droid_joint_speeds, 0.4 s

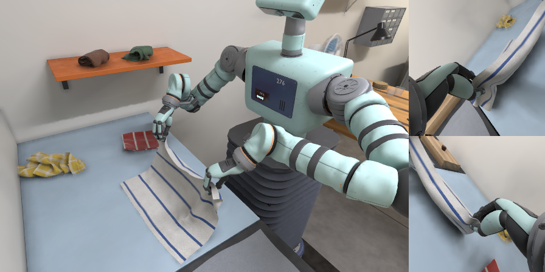R joints 22 37 -10 138 70 -109 63, 423 -178 937, 10 13 -99, 94 31 14, 0, tips 13 37 102, 19 46 105, 4 45 104. L joints 66 69 -67 139 57 -78 101, 425 125 937, 10 -13 -99, -94 31 -13, 0, tips 13 -34 104, 18 -45 104, 3 -41 105. Torso joints 235. Base. Camera 731 502 1414, -49 -69 -53, -82 57 3

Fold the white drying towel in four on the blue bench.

[0.06, -0.02, -0.05, -0.11, 0.00, -0.01, -0.01, 1.00, 0.000, 0.000, 0.000, 0.000, 0.000, 0.000, 0.000, 0.000, 0.000, 0.02, -0.03, -0.06, -0.08, -0.02, 0.03, -0.01, 1.00, 0.000, 0.000, 0.000, 0.000, 0.000, 0.000, 0.000, 0.000, 0.000, 0.002, 0.000, 0.000, 0.000]
